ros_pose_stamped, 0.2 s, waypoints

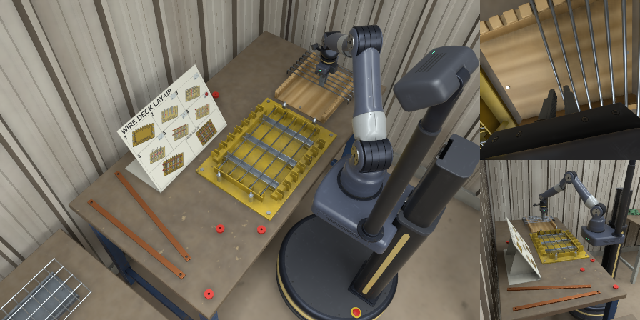R 441 -388 914, 0 0 -100, 1 -100 0, 16. Base. Camera -86 917 2220, 35 -46 -81, -80 -60 0
pose: {position: {x: 0.4406, y: -0.3881, z: 0.9141}, orientation: {x: -1.000, y: -0.003, z: -0.002, w: 0.000}}
gripper: {position: 0.0160}
base: {forward: 0.0000, left: 0.0000, turn_left: 0.000}

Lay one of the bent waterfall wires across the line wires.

pose: {position: {x: 0.4406, y: -0.3878, z: 0.8974}, orientation: {x: -1.000, y: -0.003, z: -0.002, w: 0.000}}
base: {forward: 0.0001, left: 0.0000, turn_left: 0.000}
